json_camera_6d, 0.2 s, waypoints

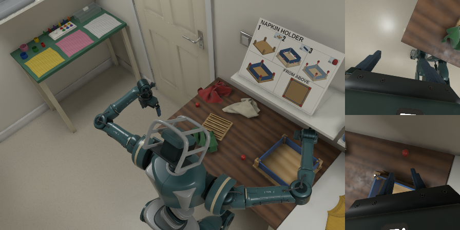R 699 124 1689, 29 13 95, 93 18 -31, 44. L -125 -28 1850, 14 61 78, 80 40 -45, 110. Base. Camera 2369, -14 -61 -78
{"right": {"position": [0.699, 0.124, 1.689], "rotation": [0.213, -0.975, 0.070, 0.934, 0.182, -0.307], "gripper": 0.044}, "left": {"position": [-0.125, -0.028, 1.850], "rotation": [0.585, -0.687, 0.431, 0.799, 0.400, -0.449], "gripper": 0.110}, "base": [0.000, 0.000, 0.000]}

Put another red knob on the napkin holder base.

{"right": {"position": [0.723, 0.099, 1.717], "rotation": [0.309, -0.951, 0.029, 0.882, 0.275, -0.383], "gripper": 0.044}, "left": {"position": [-0.125, -0.028, 1.850], "rotation": [0.585, -0.687, 0.431, 0.799, 0.399, -0.449], "gripper": 0.110}, "base": [0.000, 0.000, 0.000]}
